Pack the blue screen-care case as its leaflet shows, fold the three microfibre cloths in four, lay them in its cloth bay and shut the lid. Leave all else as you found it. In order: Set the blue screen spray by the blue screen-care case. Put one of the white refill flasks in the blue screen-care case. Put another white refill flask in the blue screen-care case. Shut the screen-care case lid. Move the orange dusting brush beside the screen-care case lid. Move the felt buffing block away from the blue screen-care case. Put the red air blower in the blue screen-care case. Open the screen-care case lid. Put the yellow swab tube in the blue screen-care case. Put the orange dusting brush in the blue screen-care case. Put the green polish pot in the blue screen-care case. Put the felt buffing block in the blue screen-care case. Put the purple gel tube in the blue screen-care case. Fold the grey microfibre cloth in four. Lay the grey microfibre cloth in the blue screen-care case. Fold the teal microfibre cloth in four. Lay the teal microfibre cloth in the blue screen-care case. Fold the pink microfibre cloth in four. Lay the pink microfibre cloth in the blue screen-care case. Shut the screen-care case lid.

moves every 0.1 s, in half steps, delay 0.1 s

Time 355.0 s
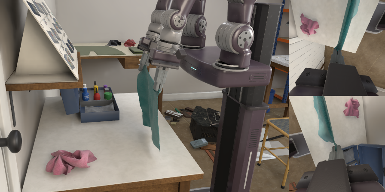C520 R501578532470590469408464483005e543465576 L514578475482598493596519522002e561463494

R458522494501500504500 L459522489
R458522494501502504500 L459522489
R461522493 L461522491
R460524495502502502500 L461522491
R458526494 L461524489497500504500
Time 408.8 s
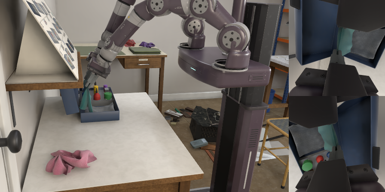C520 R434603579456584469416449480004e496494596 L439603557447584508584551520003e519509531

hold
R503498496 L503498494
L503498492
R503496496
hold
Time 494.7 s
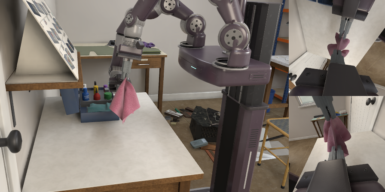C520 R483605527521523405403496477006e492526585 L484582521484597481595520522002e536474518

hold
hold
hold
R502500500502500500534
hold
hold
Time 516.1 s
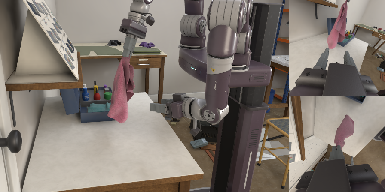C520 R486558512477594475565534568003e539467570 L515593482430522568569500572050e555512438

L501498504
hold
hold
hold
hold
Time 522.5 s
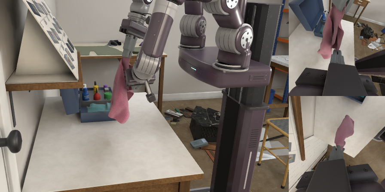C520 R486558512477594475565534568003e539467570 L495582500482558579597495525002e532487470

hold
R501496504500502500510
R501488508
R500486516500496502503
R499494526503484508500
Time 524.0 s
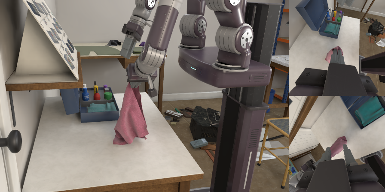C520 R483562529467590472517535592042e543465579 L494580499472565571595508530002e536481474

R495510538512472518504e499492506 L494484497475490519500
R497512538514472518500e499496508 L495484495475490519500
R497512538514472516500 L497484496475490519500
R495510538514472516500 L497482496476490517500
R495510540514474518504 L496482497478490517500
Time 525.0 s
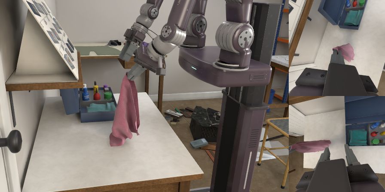C520 R481569547454584472461509592050e542464583 L490572497439572531579552533002e554469490

R498522514512476518503 L497480496477490519500e527494526
R498522514512478518500 L495480495477490519500
R498522514513478520500 L495478495475490519500e525500524
R498520512513478520500 L497478496475490519500
R498522512514478518500 L497480496475490519500e508500517
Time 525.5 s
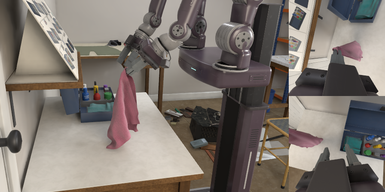C520 R480575550446579471442490581053e537467581 L489567496425565510565571526002e562468497

R498522512516478518500 L495478493477490519500e498498514
R498522512515478520500 L497478494478492513500e494494513
R498524512515478520500 L499478496484496500500e509486509
R498522512515480520500e485516494 L500476498490502487500e518472504
R500522514517480520500e496516499 L500474500492506481500e520468503
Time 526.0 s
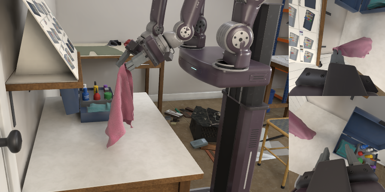C520 R479582553439573469430469565053e530472579 L488562494418557493556582515002e564467501

R500522512517480520503e502518502 L502474500492506481500e520470503
R500524512517480520500e502520502 L502474500494506481500e520474503
R499522510514482516500 L502476500495508479500
R502518502501482504500 L500476500495508479500
R505514495489480492500 L500474500495508479500
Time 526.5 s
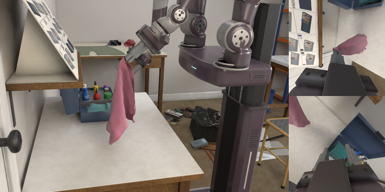C520 R479588556433567468427449545056e528481579 L488556494429570494570571507002e570459501

R507512493483480488500 L500474502495508479500
R509510493481480487500 L500476502494508481500
R509510493482480485500 L502476500494508481500
R507510493484480486500 L502476500497508479500
R507510493483480488500 L500474500497508479500
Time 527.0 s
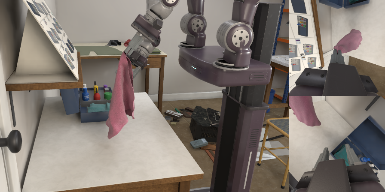C520 R480591554447567448416461537056e520484586 L488550494443582495582557498002e573457502

R509510493481478487500e432518529 L500474500497508479500e496500499
R509510495482478485500 L502476500497508479500
R509510495484480486500 L502480500498508482500
R509508493483480488500 L502488500499506490500
R511508493483480488500 L502494498
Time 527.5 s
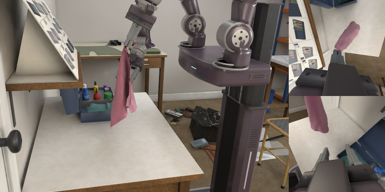C520 R481594553466563430406477525056e507489594 L488544494458591496591541490002e572456502

R511508493481480487500
R511508495481480487500 L502498500
R509508495483478488500
R509506495483480488500
R511506495483480488500
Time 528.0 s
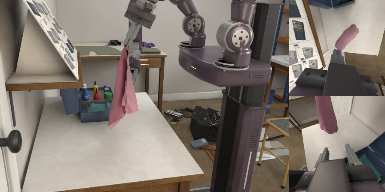C520 R484597551488553416401492509056e499497599 L488543494459591497591540489002e571456501

R511506495485482488500
R506502499491490493500
hold
R502498500
hold
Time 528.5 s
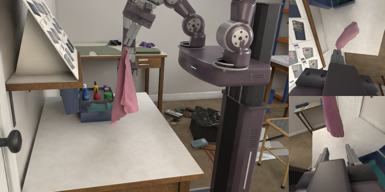C520 R485598550502545411400500498056e495504602 L488543494459591497591540489002e571456501

hold
hold
R503498496 L502500498
hold
hold
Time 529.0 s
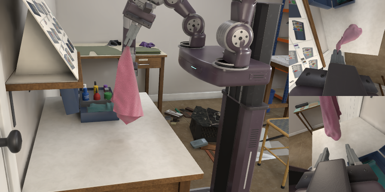C520 R485598550502545411400500498056e495504601 L488543494459591497591540489002e571456501

hold
hold
hold
hold
hold
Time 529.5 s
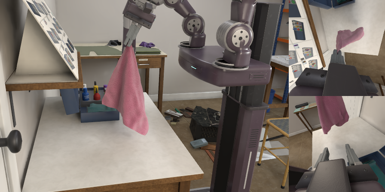C520 R485598550502545411400500498056e495504601 L488543494459591497591540489002e571456501

hold
hold
hold
hold
hold
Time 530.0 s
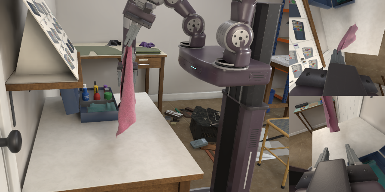C520 R485598550502545411400500498056e495504601 L488543494459591497591540489002e571456501

hold
hold
hold
hold
hold
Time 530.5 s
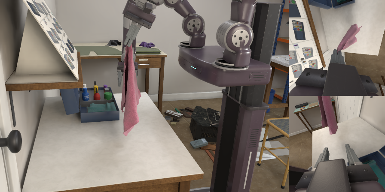C520 R485598550502545411400500498056e495504601 L488543494459591497591540489002e571456501

hold
hold
hold
hold
hold
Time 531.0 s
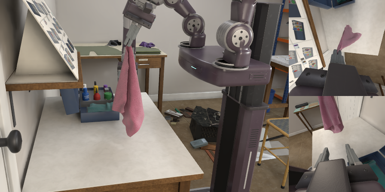C520 R485598550502545411400500498056e495504601 L488543494459591497591540489002e571456501

hold
hold
hold
hold
hold
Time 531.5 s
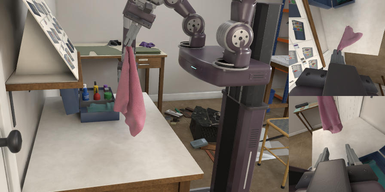C520 R485598550502545411400500498056e495504601 L488543494459591497591540489002e571456501

hold
hold
hold
hold
hold
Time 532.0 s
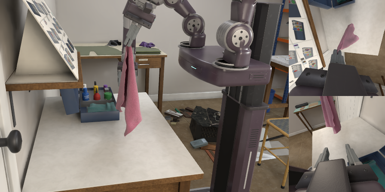C520 R485598550502545411400500498056e495504601 L488543494459591497591540489002e571456501

hold
hold
hold
hold
hold
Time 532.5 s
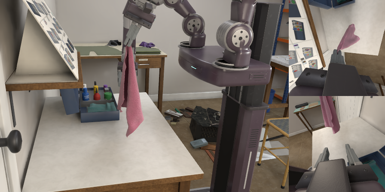C520 R485598550502545411400500498056e495504601 L488543494459591497591540489002e571456501

hold
hold
hold
hold
hold
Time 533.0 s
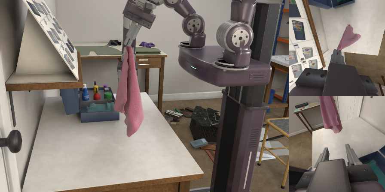C520 R485598550502545411400500498056e495504601 L488543494459591497591540489002e571456501

hold
hold
hold
hold
hold
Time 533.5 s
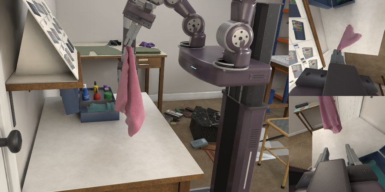C520 R485598550502545411400500498056e495504601 L488543494459591497591540489002e571456501

hold
hold
hold
hold
hold
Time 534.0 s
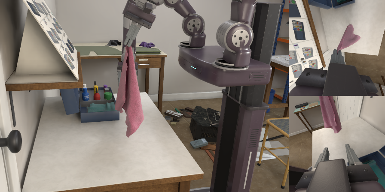C520 R485598550502545411400500498056e495504601 L488543494459591497591540489002e571456501

hold
hold
hold
hold
hold
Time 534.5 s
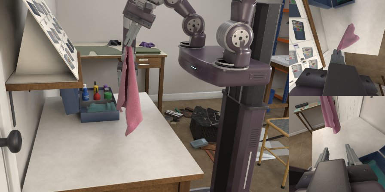C520 R485598550502545411400500498056e495504601 L488543494459591497591540489002e571456501

hold
hold
hold
hold
hold
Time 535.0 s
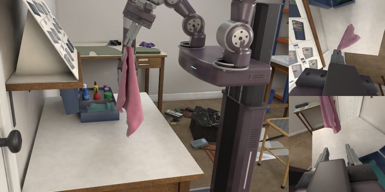C520 R485598550502545411400500498056e495504601 L488543494459591497591540489002e571456501

hold
hold
hold
hold
hold
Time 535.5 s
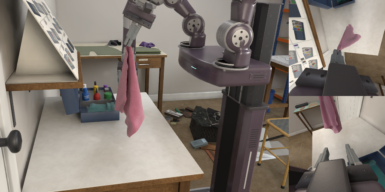C520 R485598550502545411400500498056e495504601 L488543494459591497591540489002e571456501

hold
hold
hold
hold
hold
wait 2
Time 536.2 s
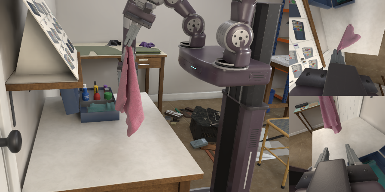C520 R485598550502545411400500498056e495504601 L488543494459591497591540489002e571456501

hold
hold
hold
hold
hold
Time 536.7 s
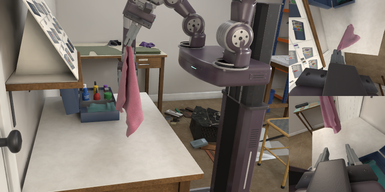C520 R485598550502545411400500498056e495504601 L488543494459591497591540489002e571456501

hold
hold
hold
hold
hold
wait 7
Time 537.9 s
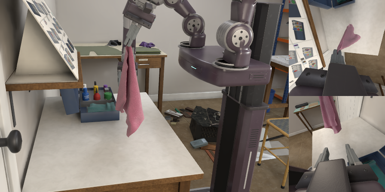C520 R485598550502545411400500498056e495504601 L488543494459591497591540489002e571456501

hold
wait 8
R499494478496494499495
R496490457492488499491
R493488447490484499500
R493488447490486499496
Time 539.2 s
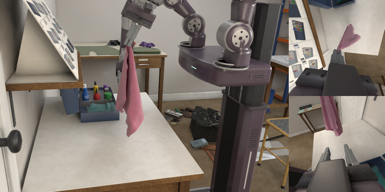C520 R484597544507542409400501493047e494505598 L488543494459591497591540489002e571456501

R495488447490486499500 L504498499
R495488449490486499496
R494488451490486499500
R492488451490488501497
R496492451490488501500
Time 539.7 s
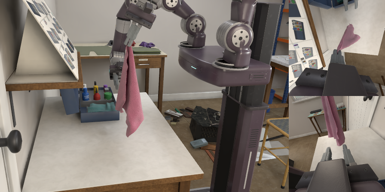C520 R482594530520534408402501479036e491509588 L488543494459591497591540489002e572456501

R500496456492490499500
R503500462
R506502467
R510506469
R510508471
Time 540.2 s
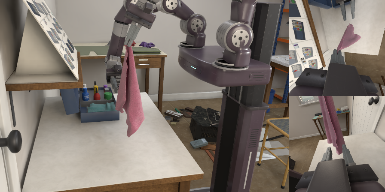C520 R482595519525530408404500474036e491513580 L488543494459591497591540489002e572456501

R510508471
R508506473
R509506477
R508504483
R505502491
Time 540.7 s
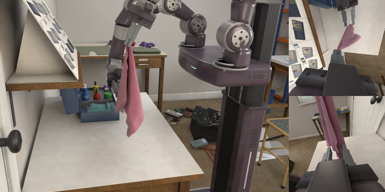C520 R484597512525530408403500474036e491515574 L488543494459591497591540489002e572456501

R503500496
hold
hold
hold
hold
R502498502
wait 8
R502498500500500500464
hold
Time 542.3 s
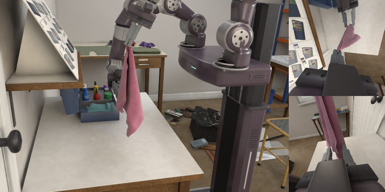C520 R484597512525530408403500474036e492515573 L488543494459591497591540489002e572456501

hold
hold
hold
hold
hold
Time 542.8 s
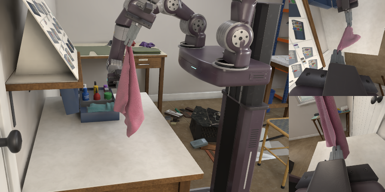C520 R484597512525530408403500474002e492515573 L488543494459591497591540489002e572456501

hold
hold
hold
R503494504505506509500 L506504497500498498500
R505490507512514518500 L511510491501494496500
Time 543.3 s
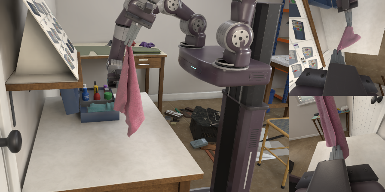C520 R484597512525530408403500474002e492515573 L488543494459591497591540489002e572456501

R507488507517518520500 L516514488501492496500
R507488507517516520500 L516514488501494496500
R507488507517516520500 L516512488501494496500
R505488507515516520500 L514512488501494496500
R505488507515518520500 L514514488501492496500
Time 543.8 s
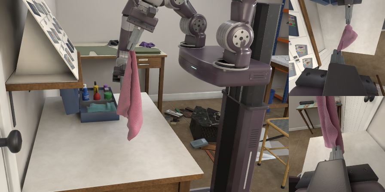C520 R485595513506545411402486487002e499502572 L491547491463593495593537495002e571457501

R507488507517518520500 L514514488501492496500
R507486509517516522500 L515512490501494496500
R505486509515516522500 L515512490503494496500
R505486509515518520500 L516512488503492496500
R505486509515518520500 L514514488501492496500
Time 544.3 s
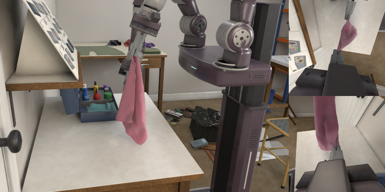C520 R486592515483556419405468498002e509492569 L494551488466594494594534501002e570457500

R505486511517518520500 L515512490501494496500
R507484511517518520500 L515512490501494496500
R507484511515518520500 L515510490501494496500
R507484511515516520500 L517510490501494496500
R505486511515518520500 L517510490501494496500
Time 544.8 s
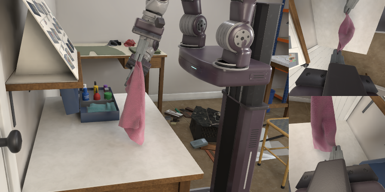C520 R488588518460562432413451507002e522485565 L497554485470595494595530507002e569458499

R507484511518516518500 L517510490501494496500
R510482513517510508500 L517510490501496494500
R514480516517502496500 L517510492501496496500
R516480518516498488500 L517510492501496496500
R516478518516498486500 L519510492501496496500
